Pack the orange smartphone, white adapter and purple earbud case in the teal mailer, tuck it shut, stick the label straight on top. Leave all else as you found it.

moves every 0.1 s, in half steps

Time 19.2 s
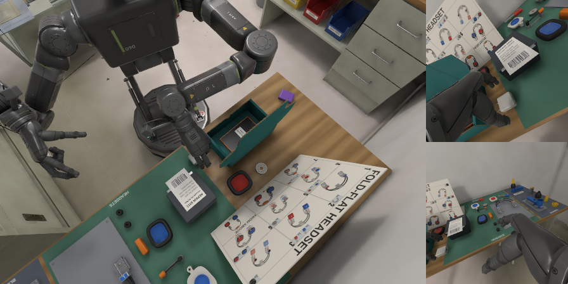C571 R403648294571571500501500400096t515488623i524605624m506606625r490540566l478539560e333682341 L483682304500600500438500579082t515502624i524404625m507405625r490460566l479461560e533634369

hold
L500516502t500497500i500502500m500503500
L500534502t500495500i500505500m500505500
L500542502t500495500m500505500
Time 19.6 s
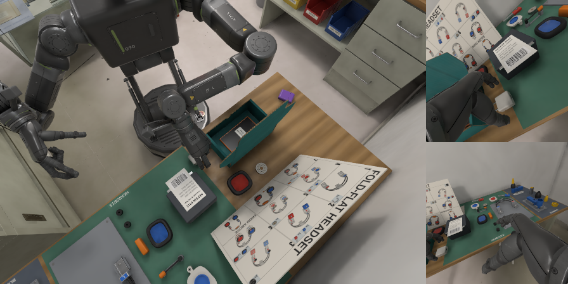C571 R402649294571571501501500400096t515488623i524605624m506606625r490540566l478539560e333682341 L482686304500600500438500579078t515499624i524407625m506407625r490460566l479461560e533636369

L500536502t500495500i500505500m500505500
L500522502t500495500i500505500m500505500
Lt500495500i500505500m500505500
Lt500496500i500505500m500505500
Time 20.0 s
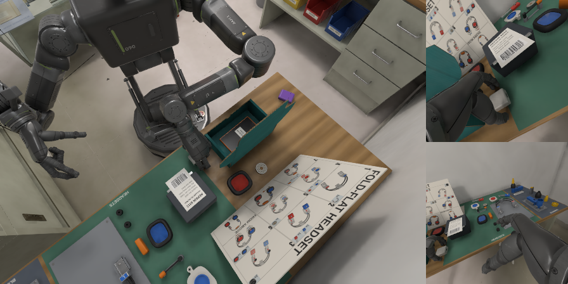C571 R402649294571571501501500400096t515488623i524605624m506606625r490540566l478539560e333682341 L482691304500600500438500579065t515493624i524413625m506413625r490460566l479461560e532639369

Lt500496500i500505500m500505500
Lt500496500i500505500m500505500
Lt500496500i500505500m500505500
Lt500496500i500505500m500505500
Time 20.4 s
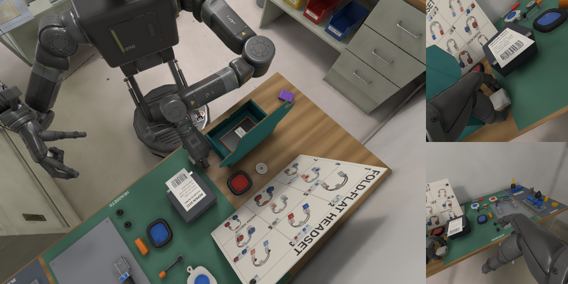C571 R402649294571571501501500400096t515488623i524605624m506606625r490540566l478539560e333682341 L482691304500600500438500579055t515489624i524419625m506419625r490460566l479461560e532639369

Lt500496500i500505500m500505500
Lt500496500i500505500m500505500
Lt500496500i500505500m500505500
Lt500496500i500505500m500505500
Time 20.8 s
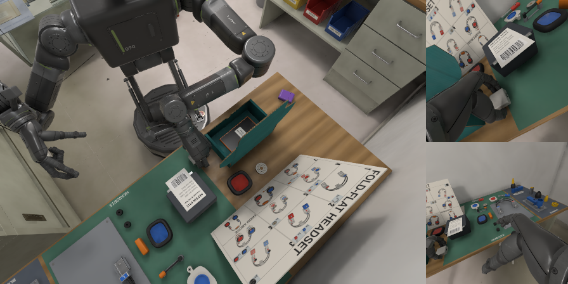C571 R402649294571571501501500400096t515488623i524605624m506606625r490540566l478539560e333682341 L482691304500600500438500579044t515484624i524425625m506425625r490460566l479461560e532639369

Lt500496500i500505500m500505500
Lt500496500i500505500m500505500
Lt500499500i500505500m500505500
Lt500498500i500501500m500501500
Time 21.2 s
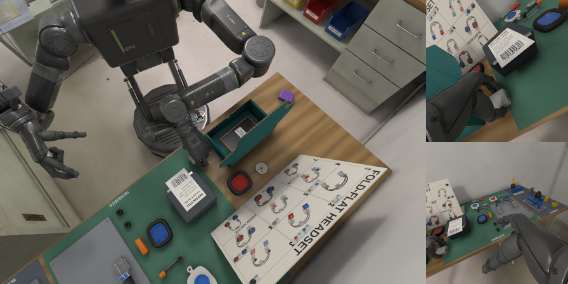C571 R402649294571571501501500400096t515488623i524605624m506606625r490540566l478539560e333682341 L482691304500600500438500579038t515482625i524430626m506430626r490460566l479461560e532639369

Lt500491499i499503499m500503499r500500498l500500499
Lt501485498i499504499m500504498r500500497l501500497
Lt501484497i499506499m500506498
Lt501484496i499508498m500508497r500500497l501499497
Lt501484497i499509498r500500497l501499497
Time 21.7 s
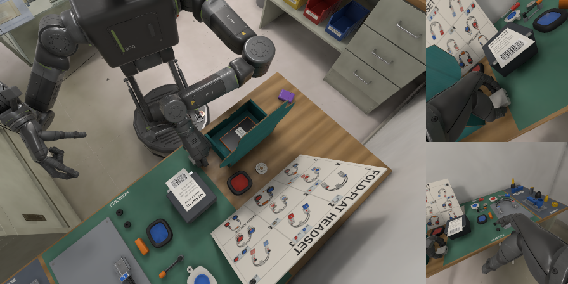C571 R402649294571571501501500400096t515488623i524605624m506606625r490540566l478539560e333682341 L482691304500600500438500579036t515480624i524430626m507430625r490460563l479461557e532639369

Lm499509497r500500497
L502484504r500500497l500500498
L502458504r500500497l500500498e504472500
L510428510e512456506
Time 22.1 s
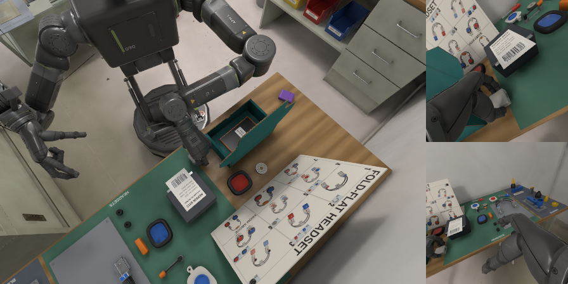C571 R403649294571571501501500400096t515488623i524605624m506606625r490540566l478539560e333682341 L483688304500600500438500579035t515481624i524430625m506431625r490460560l479460554e533637369

L525404519500502500500m500508498r500499498l500499498e523448517
L545404532500504500500e543452539
L566420546500508500500e558460560
L582448555500510500500r499499499l500499499e569478578
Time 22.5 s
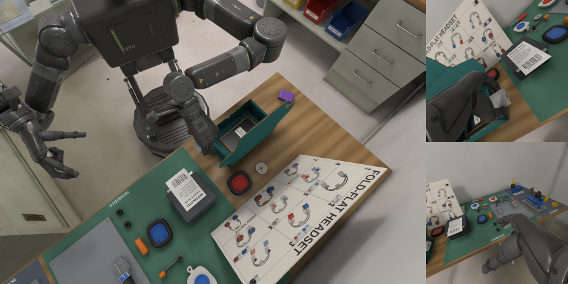C571 R402649294571571501501500400096t515488623i524605624m506606625r490540566l478539560e333682341 L491670310500600500441500581035t515481624i524431625m506431626r490459558l479459552e541627377

L592470561500512500500e573492596
L596492561500514500500e570506606
L598506559500514500500r500499499e562512614
L598512559502514500500e554514620
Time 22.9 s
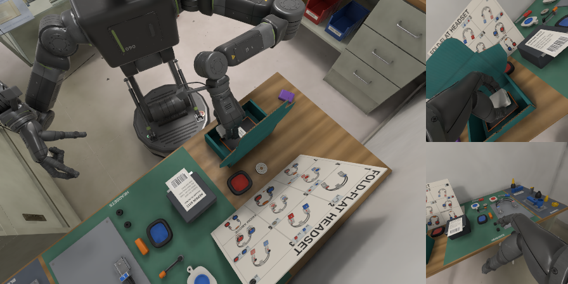C571 R403649294571571501501500400096t515488623i524605624m506606625r490540566l478539560e333682341 L510668322500600500449500586035t515481624i524431625m506431626r490459557l478458551e555627398

L596504561502514500500e542508623
L584502555500512500500e530506611
L563508542500510500500
L539510527
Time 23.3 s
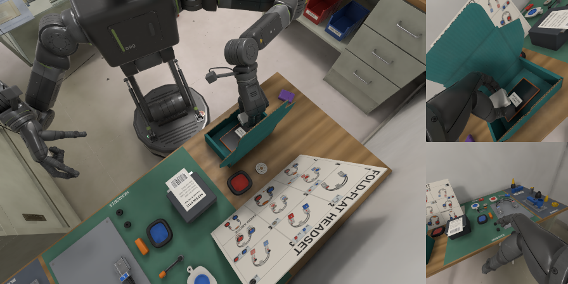C571 R403648295571571500501500400096t515488623i524605624m506606625r490540566l478539560e333682341 L527669333500600500456500590035t515481624i524431625m506431626r490458556l478458551e561629420

L516504511
hold
hold
hold
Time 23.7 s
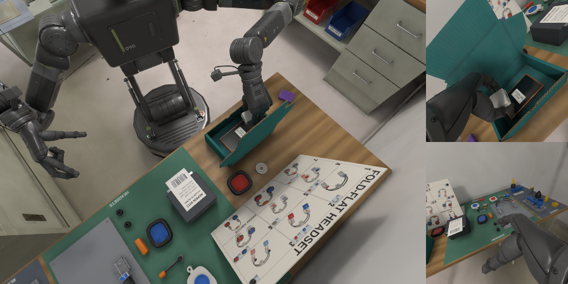C571 R403649294571571501501500400096t515488623i524605624m506606625r490540566l478539560e333682341 L529670334500600500457500590035t515481624i524431625m506431626r490458556l478458551e562630423

hold
hold
L500518500
L500540498
L500558500
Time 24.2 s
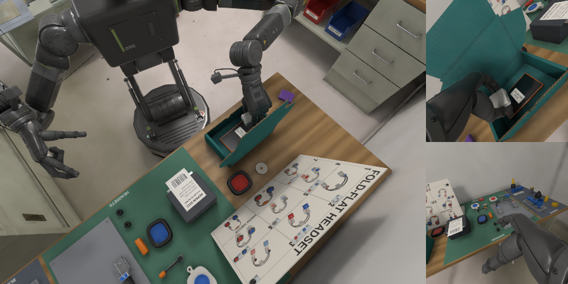C571 R403648294571571500501500400096t515488623i524605624m506606625r490540566l478539560e333682341 L529674334500600500457500590035t515481624i524431625m506431626r490458556l478458551e562631423

L500562500
L500554502
L500538502
L500520502
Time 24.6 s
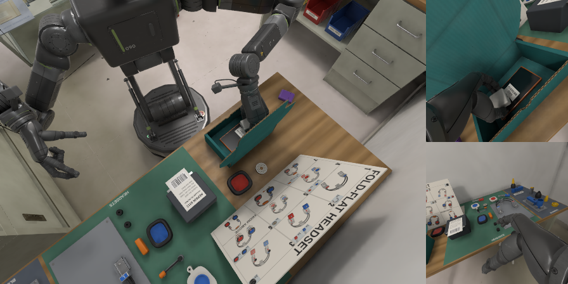C571 R403648294571571501501500400096t515488623i524605624m506606625r490540566l478539560e333682341 L529685334500600500457500590035t515481624i524431625m506431626r490458556l478458551e561636423

hold
hold
hold
L498500500t500492499i500504499m500504499
L498502500t499500500i500501500m500501500
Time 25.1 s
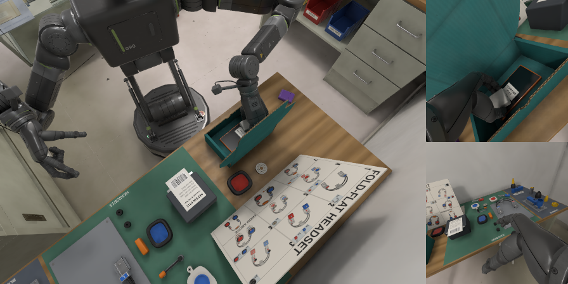C571 R403648294571571500501500400096t515488623i524605624m506606625r490540566l478539560e333682341 L529687334500600500457500590036t515481625i524430625m506430626r490458556l478458551e561636423

L500502502t500501500i500499500m500499500
Lt500501500i500498500m500498500
L500496502t500501500i500497500m500497500
L498490502t500502500i500497500m500497500
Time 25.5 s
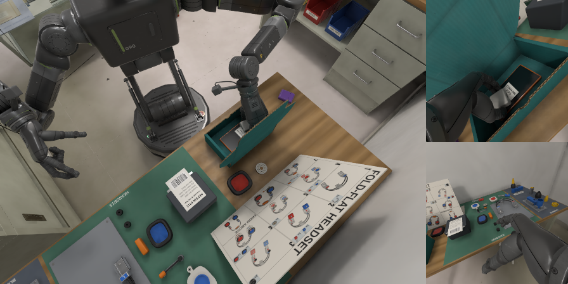C571 R403648294571571500501500400096t515488623i524605624m506606625r490540566l478539560e333682341 L529687334500600500457500590040t515483625i524428626m506428626r490458556l478458551e561636423

L500468504t500507500i500491500m500491500r500501503l500501501
L502442508498498502500t500512500i500486500m500486500l501502505e504472512
L513420526496494506500t500515500i500483500m500483500r500503505l500501504
L524412547494488512500t500512500i500486500m500486500r500501506l500501503
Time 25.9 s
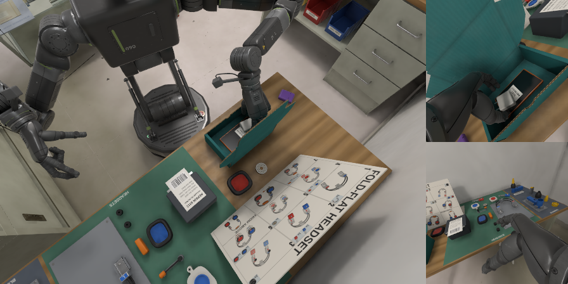C571 R403649294571571501501500400096t515488623i524605624m506606625r490540566l478539560e333682341 L530677336498600499455500590064t515494625i524415626m506415626r490460560l479460555e562632426

L540432565491480516500m500491499l500500502
L557464574489474518500m500496499r500499503
L574500569487472520500r500500502l500500502
L586524559485472521500t500499500r500500502
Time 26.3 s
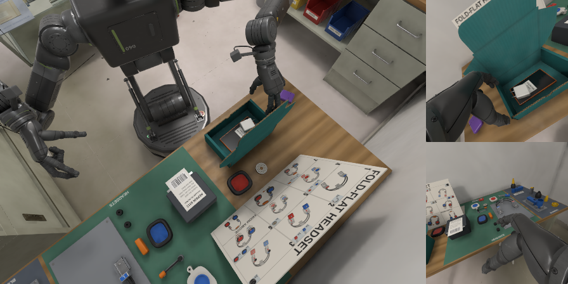C571 R403648295571571500501500400096t515488623i524605624m506606625r490540566l478539560e333682341 L541668349487599490441501581080t515501625i524407626m507406625r490460565l478460557e561630448

L590536553483470519500l500500502
L584536549483470517500
L576530547482470515500
L566522546482468515500
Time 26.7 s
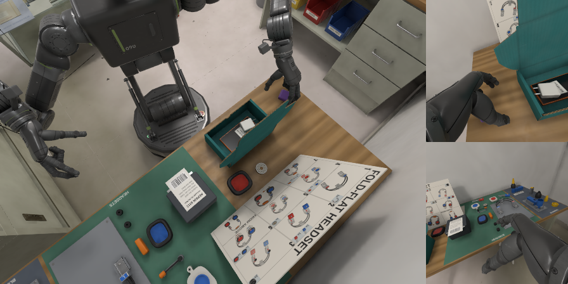C571 R403648295571571500501500400096t515488623i524605624m506606625r490540566l478539560e333682341 L558675359478594474425501567079t515500625i524407626m507406625r490460566l478460559e554629467

L558516546482468515500l501501501
L547512542482470515500
L537522537484476511500e475498541
L527530527488482508500
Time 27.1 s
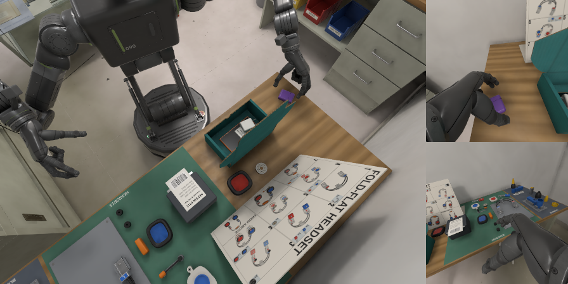C571 R403648295571571500501500400096t515488623i524605624m506606625r490540566l478539560e333682341 L568679367476587458413500549079t515500625i524407626m507406625r490460566l479461560e548627478

L514522514494490504500
hold
hold
L498500498500500500500
